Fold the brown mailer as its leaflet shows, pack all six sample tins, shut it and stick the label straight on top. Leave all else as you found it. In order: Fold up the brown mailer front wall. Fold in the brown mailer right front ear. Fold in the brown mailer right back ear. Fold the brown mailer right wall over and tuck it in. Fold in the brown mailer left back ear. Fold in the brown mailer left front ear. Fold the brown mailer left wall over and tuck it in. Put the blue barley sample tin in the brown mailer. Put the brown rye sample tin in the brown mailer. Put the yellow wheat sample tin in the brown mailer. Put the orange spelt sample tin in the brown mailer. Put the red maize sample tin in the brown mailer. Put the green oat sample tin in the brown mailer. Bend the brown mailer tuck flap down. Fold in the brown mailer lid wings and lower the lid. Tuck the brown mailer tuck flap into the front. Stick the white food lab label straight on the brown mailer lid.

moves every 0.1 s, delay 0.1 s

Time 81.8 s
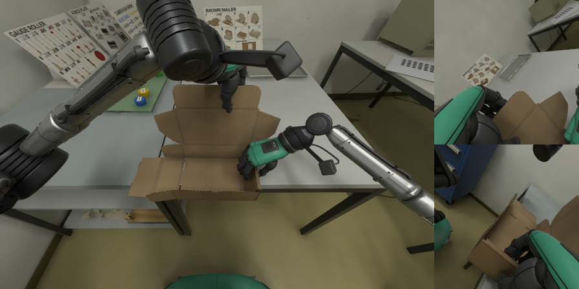C549 R528606314488599499401488493016t515533623i521565626m505565624r488562621l472563609e606574254 L508550330511596527464529411040t515480624i522426626m504425625r488425621l472423609e420553288 E500534

R503503500499500507500t502518494i499483494l500499500
R503503500499500506500t502518494i499482494m500495498r500496499 Li499501499
R502503500499500505500
Rt503519493i499480493m500494497r501494498 L500500500
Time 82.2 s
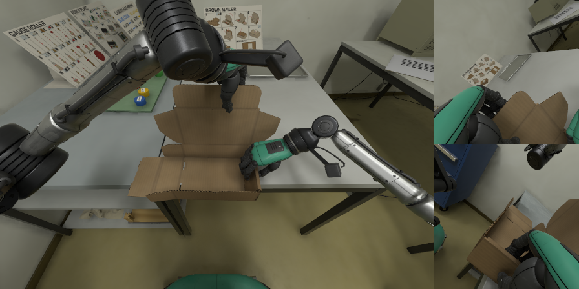C549 R528606314479598499403479492015t515535622i521566626m504565625r487563622l472562609e607575252 L508550330511596527464530411039t515480624i521426625m504425625r488425621l472423609e420553288 E500534

R501503500
Rt503520492i500478492m500493497
hold
R500503500500501497500t503522492i499477492m500492497r500494498
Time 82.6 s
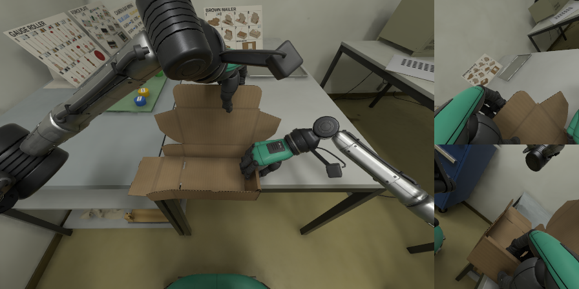C549 R529606314478597499403478492015t515535622i521566626m504565624r488563622l472562609e607575251 L508550330511596527464530411039t515480624i521426625m504425625r488425621l472423609e420553288 E500534

R499502499501500491500
R499502499501500490500t503524491i498476491 Li501500501
R500503500500500497500t504525489i500476490r501494498
R502504500499500505500t504527488i500476490
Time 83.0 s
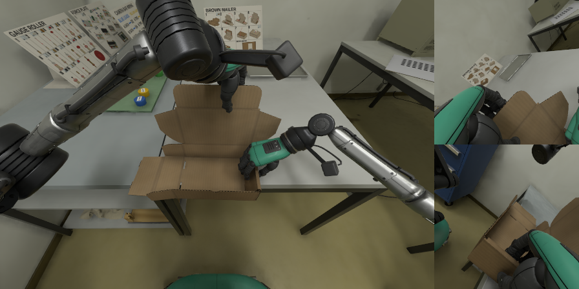C549 R528606314487599500401487492015t515534623i520565626m504564624r487561622l472562609e607574254 L508550330511596527464530411040t515480624i521425625m504425625r488425621l472423609e420553288 E500534

R504504500499500511500
R504504500499501514500t504529487i499475490m501492496
R503504500498501516500
R502503500498500514500t504527487i499475489m500492496r500494498 Li500501499
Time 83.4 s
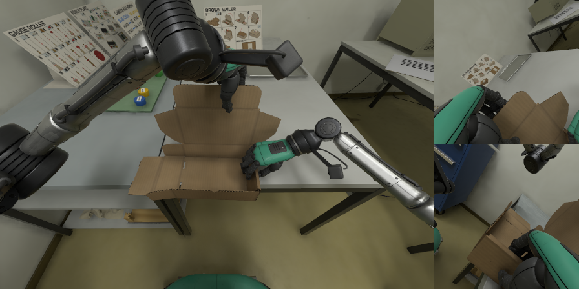C549 R529606314472596499404472493009t515538622i522562625m504562623r488560621l472562609e608576250 L508550330511596527464529411040t515480624i521425626m504425625r488425621l472423609e419553288 E500534

R501502500499500508500t504527487i498475489m500490496r500494498l500498500
Rt504526487i497476489m500493498r500496499l501497499
hold
Rt505527486i500474488m500493497r501495498l501497499 Li499501500
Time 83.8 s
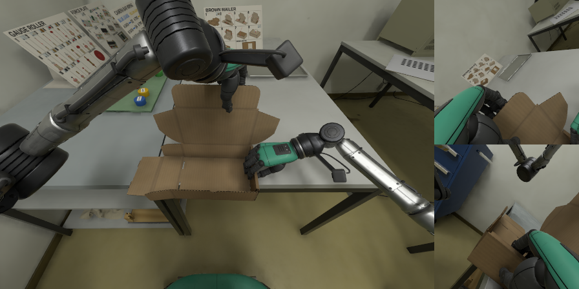C549 R529607314463593497407463493003t515541621i521560625m504560623r488558621l472561609e607578247 L508550330511596527464530411040t515480624i521426625m504425625r488425621l472423609e420553288 E500534

Rt501516493i498485494m500496498r500497499l500499500
R500500499t499502499i497498499m500499500r499500500l499500500
R500499499500500500500t499499500i498501500m500501500r500501500l499501500
Rt499499500i498501500m500502500r500502500l500502500
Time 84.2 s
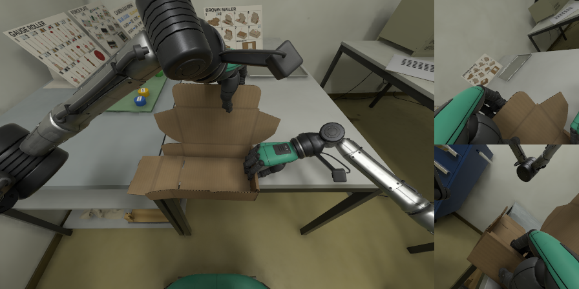C549 R529607314463593497407463493005t515540621i521561625m504560623r487559621l472561609e607577247 L508550330511596527464529411040t515480624i520426625m504425625r488425621l472423609e419553288 E500534

Rt500499500i499501500l500502500 Li501500500
Rl500502500
Ri500500499r500501500
R500499500i500499499
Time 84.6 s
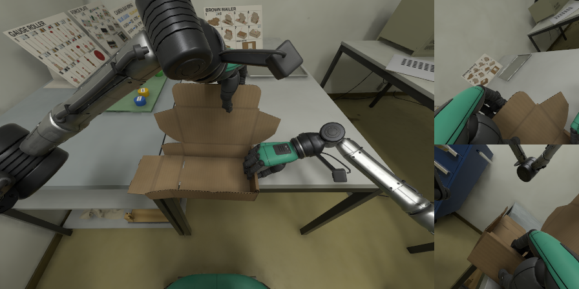C549 R529606313463593497407463493009t515539621i520563626m504562623r487561621l472563609e608577247 L508550330511596527464529411040t515480624i521426625m504425625r488425621l472423609e419553288 E500534

R499493501501500494500
R497485502501500487500
R495481502501501484500t499500499
R495481502501501484500t499501499m500498500
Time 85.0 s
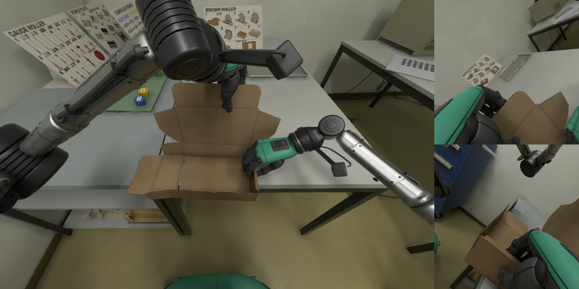C549 R529603314475597498404474493009t515538621i520563625m504562623r487561621l472564609e608575250 L508550330511596527464529411040t515480624i521425625m504425625r488425621l472423609e419553288 E500534

R495481502501501483500
R495481502502501483500m500498500
R495482503502501483500
R496483502501501484500t501500500
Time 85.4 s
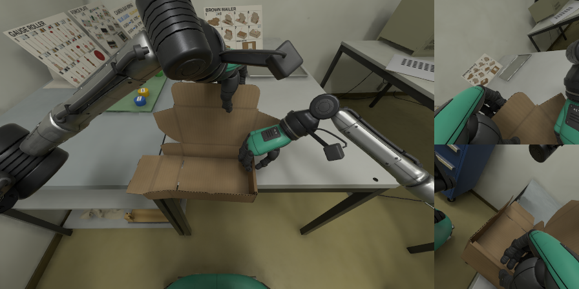C549 R528595315498600500400498494007t514539621i520562625m504560623r487561621l472564609e606571259 L508550330511596527464529411040t515480624i521425625m504425625r488425621l472423609e419553288 E500534

R497488501501501490500t500495502i500501500m500502501r500503500l500503500
R499495500500500496500t500493503i501502501m500503502
Rt500492503m500504502
hold
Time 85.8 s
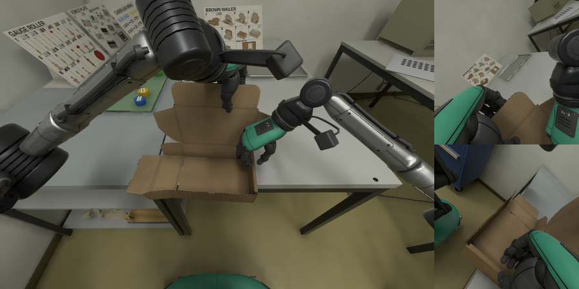C549 R527592315511599500401511495014t515534623i520564625m504562624r487564621l472566609e602568266 L508550330511596527464529411040t515480624i521425625m504425625r488425621l472423609e420553288 E500534

Rt500499501i500498500m500499501r500499501l500497500
Rt500503501i500494500m500496501r500496500l500495500
Rm500495500r500496500
Rt500504500i500494499m500494499r500495500l500495500
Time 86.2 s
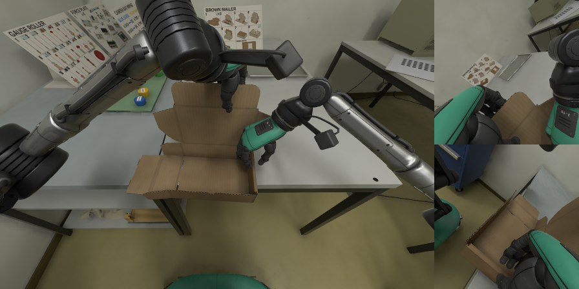C549 R527592315511599500401511495014t515532624i521561626m504561626r487562622l472563609e602568266 L508550330511596527464529411040t515480624i521425625m504425625r488425621l472423609e420553288 E500534

Rt500505500i500494500m500494500r500495500l500495500
Rt500505500i500494500m500495500r500495500l500495500
Rt500504500i500495500m500495500r500495500l500495500
Rt500505500i500495500m500495500r500495500l500495500
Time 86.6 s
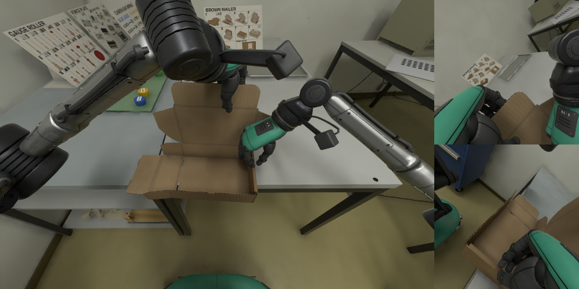C549 R527592315511599500401511495002t515538625i521554626m504555626r487556621l472557609e602568266 L508550330511596527464529411040t515480624i521425625m504425625r488425621l472423609e419553288 E500534

R500500500t500505500r500495500
R500503500t501510497i500494498m500498499
R500506500t503523490i499487494m500494496
R500508500t503525489i499486494m500493497
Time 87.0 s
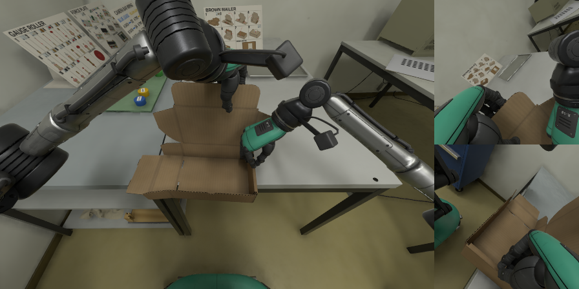C549 R527593315511599500401511495000t515542624i521551626m504551625r487551622l472553609e602568266 L508550330511596527464529411040t515480624i521425625m504425625r488425621l472423609e419553288 E500534

R500508500t503521490i498487494m500494497
R500509499t502511495i498492497m501497499
R501511499t501500499i499499499m501500500
R502511499t502500499i501500500m500501500 Li499501500
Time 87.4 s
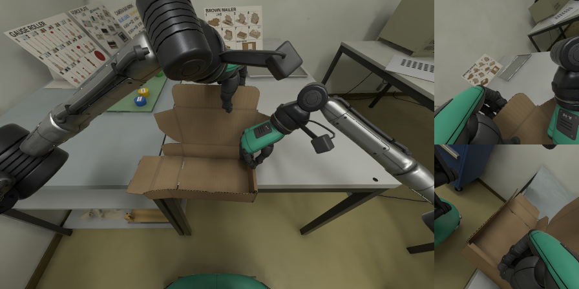C548 R527594316510599501401510495000t513543623i520549625m504549625r487551622l472553609e602569266 L508550330511596527464530411040t515480624i521425625m504425625r488425621l472423609e420554288 E500534

Rt501502499
Rt501503499
R502509499i501502501m500501501
Rt501503499i501503501 Lt500501500i501500500
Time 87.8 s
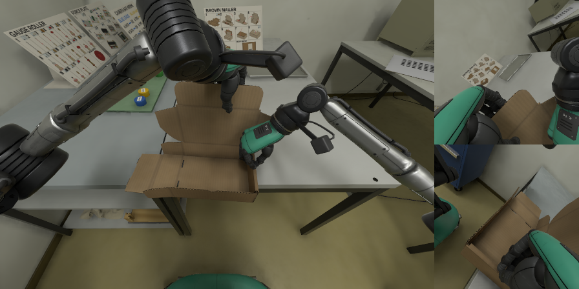C548 R527595316510600501401510495000t513540624i521548624m504549624r487551622l472553609e603569265 L508550330511596527464530411040t515480624i521426625m504425625r488425621l472423609e420554288 E500534

R501506499t501498500i501508503m500505502r500505501l499504501 L499492505500501500500t500506500i501494500m500494500r500494500l500494500
R501501499500500500500t500482502i502523505m499517503r499518502l497515503 L498480511500504500500t500512500i500488500m500489500r500489500l500489500
R500495498500501500500t500466501i504539504m499535503r499528501l499531501 L489472510501506499500t500516500i500484500m500484500r500484500l500485498
R498490496500503500500t500465500i501540501m499536500r500529500l501527500 L476472505502508499500t500518500i500483500m500482500r500483500l500485496
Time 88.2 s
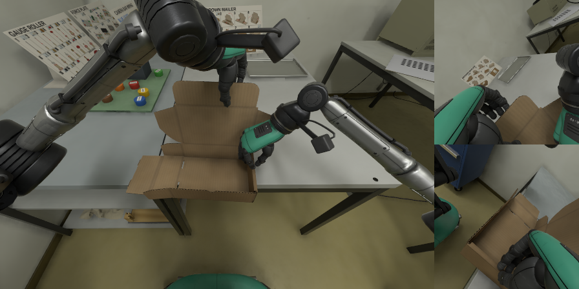C549 R527594316510599501401510496011t513532625i522557627m503558626r487561623l470562611e602569265 L507545332512596527461530413055t515488625i521418625m504418626r488417622l472415609e420552288 E500534

R493486496500505500500t501477498i499524497m501525498r501519499l502520498 L461481500504511498500t500519500i500486501m500482500r500482500l500486495
R486488495500505502500t501490499r501513499l503509498 L450493498505513498500t500516499i500485499m500484500r500484500l500488495
R480493496500505503500r501507499l501507498 L445502498505514498500t500510498l500492496e444512457
R478497497500505504500t501500500r500505499 L444505499505515498500
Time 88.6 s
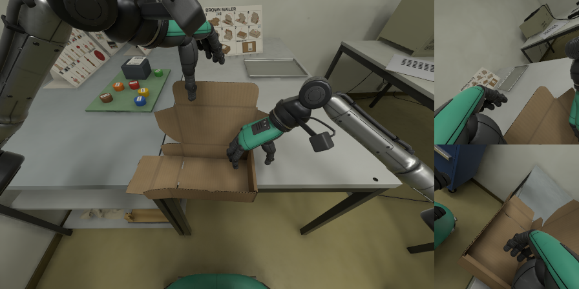C549 R523590314508600500400508502071t514503624i522590626m504589625r487587622l472588610e602568266 L490539333519594530448535422096t515509624i521397625m504396626r487396622l472398603e406552281 E500534

R477499498501505505500i499500500 L444506499505516497500
R477501498501505505500 L444507499505516497500
R480505498500504504500t500501500i499499499 L448508499506516497500
R485510499 L454512500508516497500
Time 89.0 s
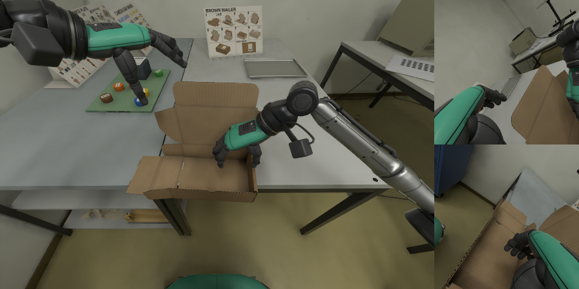C548 R513590313502600500400502509071t515503624i521590626m504589625r487590622l472592608e598571267 L468541332529590532433543439096t515512623i521396625m504394626r487393622l472395602e386555260 E500534

R492513500500501501500i500499500 L463516501509516497500
R496515500 L471519502509515497500
R499516500 L477521502509515497500
R499516500 L482523502510515497500
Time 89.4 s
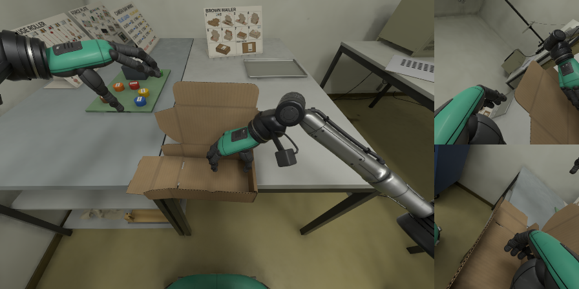C548 R510596313501600500401501511070t515504624i521589626m504589625r487590622l472592608e596574267 L454547332540584536424553462096t515512623i521396625m504394626r487393622l472395602e379557244 E500534

R499515500e503502496 L485525502511516497500
R499515500 L488526502511516497500
R499515500 L490526502511515497500
R498515500 L492527502510515497500
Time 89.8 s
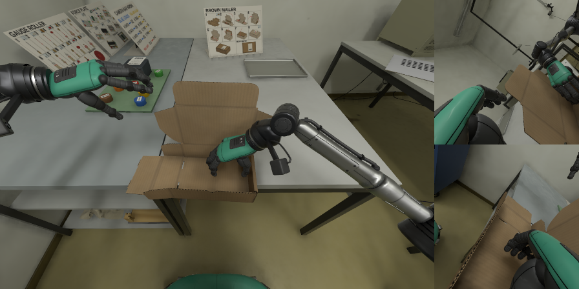C549 R509602313501600500401501511070t515504624i521589626m504589625r487590622l472592608e597575265 L448557333552576539421560490096t515512623i521396625m504394626r487393622l472395602e384568242 E500534

R498515499 L492526502511515497500
R499514499 L492526503511515497500
R499512500 L492526503511515498500
R499511500 L492525503511515498500
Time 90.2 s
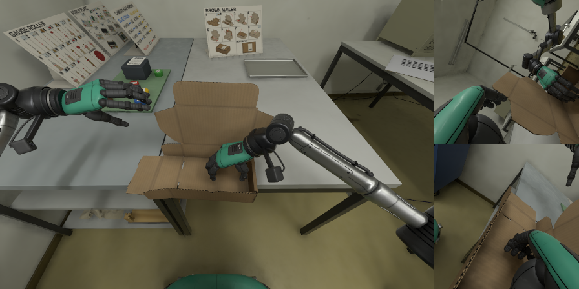C549 R509608313501600500401501511070t515504624i521589626m504589625r487590622l472592608e596577264 L445567334564567538424563516096t515512623i521396625m504394626r487393622l472395602e391577245 E500534

R500509500 L492525503511515497500e511504517
R500507500 L492525503511515497500
R500506500 L492525503511515497500
R500505500 L492524503512515498500
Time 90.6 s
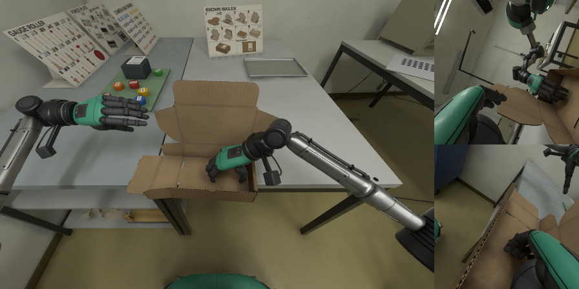C549 R508612313501600500401501511070t515504624i521589626m504589625r487590622l472592608e596578263 L441577335575557533434562543096t515512623i521396625m504394626r487393622l472395602e396579251 E500534

R501505500 L492524503512514498500
R501507500500500500500i500501500 L492525504511514498500
R501508499m500501501 L495519503508511498500
L498509502
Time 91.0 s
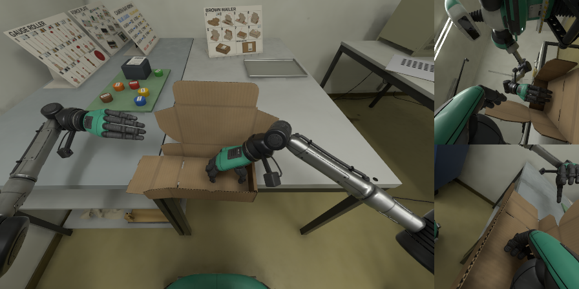C549 R508612314499600501401499511070t515504624i521589626m504589625r487590622l472592608e596579262 L438587336583549526448555565096t515512623i521396625m504394626r487393622l472395602e402577262 E500534

hold
Ri499501500
hold
Rt500501501i499502500m500502501
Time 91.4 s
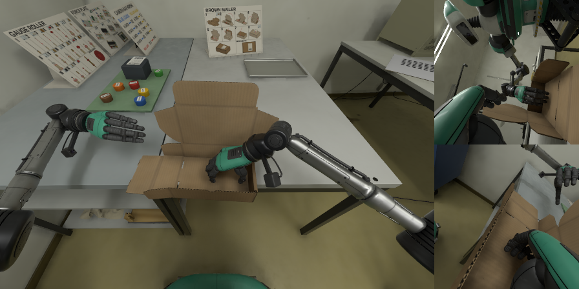C549 R508612314499600501401499511070t515504624i521589626m504589625r487590622l472592608e596579262 L438588336584548525449554567096t515512623i521396625m504394626r487393622l472395602e404576265 E500534

hold
L499500502
R501508500
hold
Rt500503500i500499500m500500501
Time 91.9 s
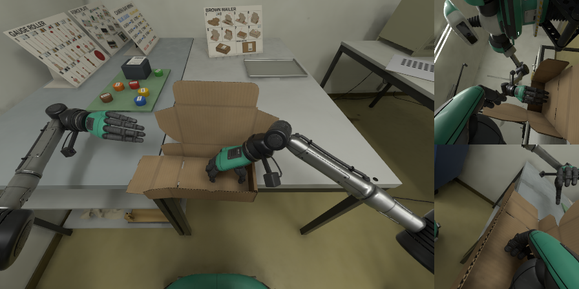C549 R508612314499600501401499511070t515504625i520589626m504588625r487590622l472592608e596579262 L438588337584548525449554567096t515512623i521396625m504394626r487393622l472395602e404576265 E500534

Rt500509500i500496500m500498500
Rt501515500i500493500m500496500 L504503500
R501509500m500497500 L520512499e498503494
R501510500t501513500 L536519497e501509490
Rt500509499i500496500m500499500 L540517497500499500500
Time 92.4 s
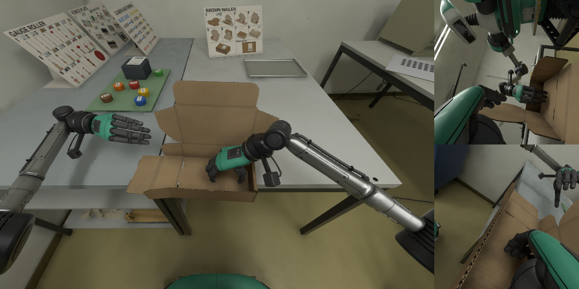C548 R508612314500600501401500511066t515506625i521588625m504587625r487590622l472592608e596579263 L443591336584549525449554567096t515512623i521396625m504394626r487393622l472395602e404577264 E500534

Rt500506499i500497500 L538512497
Rt500503500i500498500m500501500 L533506498
Rt500502500i500499500 L528503495
Rt500501501 L519503483
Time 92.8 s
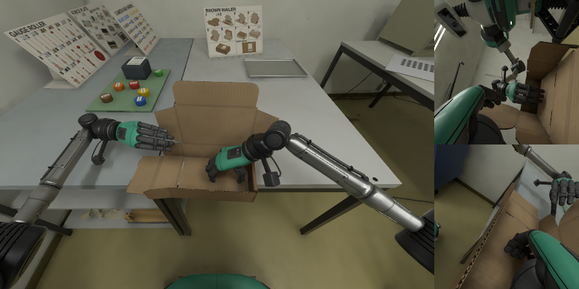C548 R508612314499600501401499511065t515507624i521588625m504587624r487590622l472592608e596579263 L458595335584549526448554567096t515512623i521396625m504394626r487393622l472395602e406582261 E500534

Rt500500501i500500501 L512505470499500499500
Rm500502501 L510505464498499496500e488512463
Rt500499500i500501500 L515503465496498494500e496515463
R502510499 L524502473494496491500t502499500
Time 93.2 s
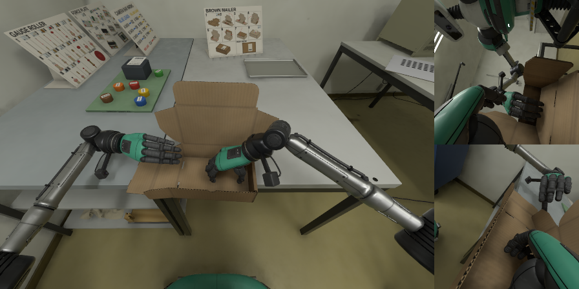C548 R508612314499600501401499511066t515507625i521587626m504588625r487590622l472592608e596579263 L464597323585547526449556565096t514513623i521396625m504394626r487393622l472395602e404587250 E500534

L532500483493495488500
L537500496493495487500
L538500508493495488500t502498501
Rt500499500 L534502521494496490500t502498501
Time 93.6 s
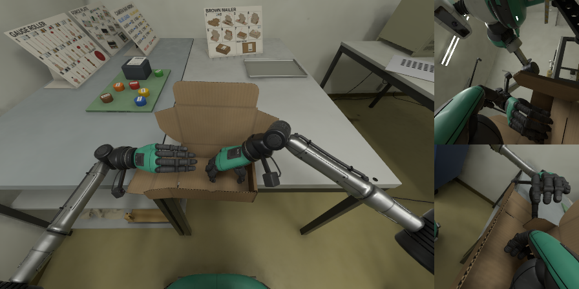C548 R508612314500600501401499511066t515507624i521587625m504588625r487590622l472592608e596579263 L478597317589535528455569556096t515513622i521396625m504394626r487393622l472395602e409595240 E500534

L526502526496497492500
L515501518
L502500503500499500500
L483496486503501505500t499499500e480496488
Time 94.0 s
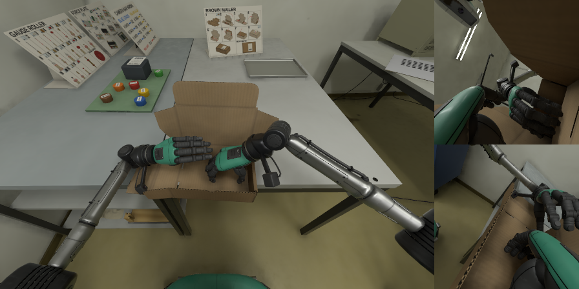C548 R508612314499600501401499511066t515507624i521587625m504588625r487590622l472592608e596579263 L487597325591529530460576551096t517512623i521396625m504394626r487393622l472395602e419597245 E500534

L467492475505504509500e467491482
L457493479506506512500t498500499e465485489
L455496490505505513500t499501500e469482497
L461497495497500509500t499502500
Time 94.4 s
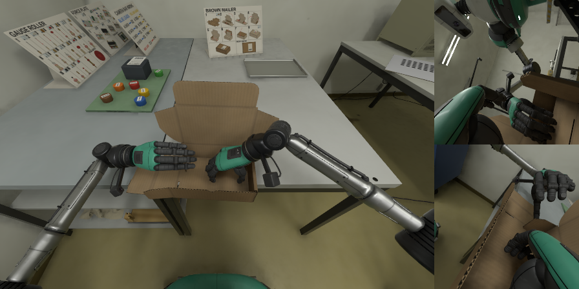C548 R508612314499600501401499511066t515507624i521587625m504588625r487590622l472592608e596579263 L473595317588539528453566558096t516510623i521396625m504394626r487393622l472395602e409594240 E500534

L470497495489495504500
L478499494484492501500
L483498494484490499500
L486498493484490498500
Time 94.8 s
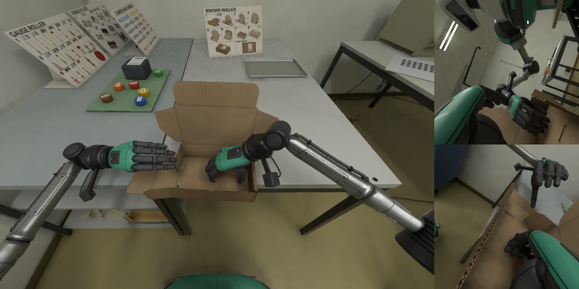C548 R508612314499600501401499511066t515507624i521587625m504588625r487590622l472592608e596579263 L461594314583548527445571543096t515513623i521396625m504394626r487393622l472395602e400590235 E500534

L487498493484490498500
L487498493484490498500
L486498492484489498500e489491474
L486498489484489498500e488489471
